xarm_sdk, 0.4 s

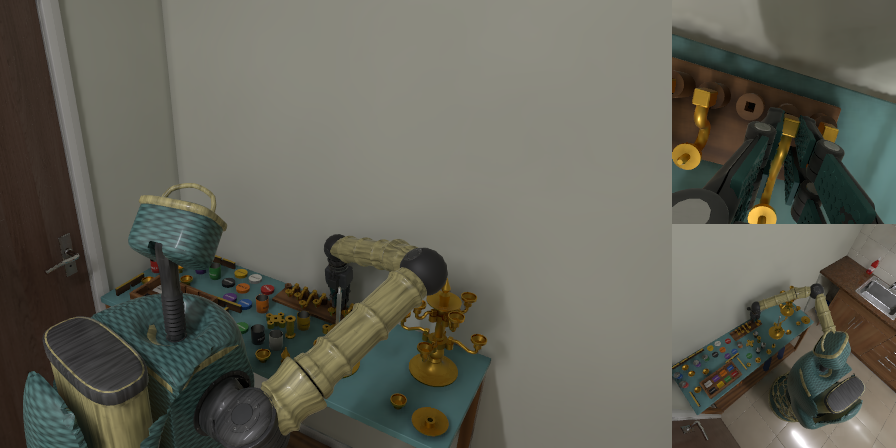R 758 123 67, 17 4 -98, 20 -98 0, 13. Camera -463 -869 1174, 68 57 -46, 66 -75 4
arm.set_servo_cartesian([757.6, 123.0, 66.8, -179.7, -10.3, 11.6])
arm.set_gripper_position(100)

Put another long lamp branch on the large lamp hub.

arm.set_servo_cartesian([748.3, 116.5, 122.7, -179.7, -10.1, 6.6])
arm.set_gripper_position(3)
